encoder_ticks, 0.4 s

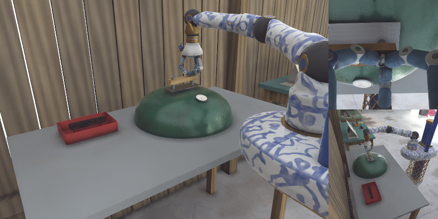R joints 36 80 91 58 97 -97 -36, 660 -74 191, 0 0 -100, -52 -85 0, 9, tips 0 -14 132, 9 6 130, -9 9 132. Torso joints 562. Base. Camera -260 693 481, 78 -51 -36, -56 -83 -3
2452,2960,3089,2703,3157,947,1641,9,0,-14,132,9,6,130,-9,9,132,562,0,0,2048

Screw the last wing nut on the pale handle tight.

2452,2952,3074,2707,3170,956,2229,8,0,-13,131,10,5,130,-10,5,131,563,0,0,2048
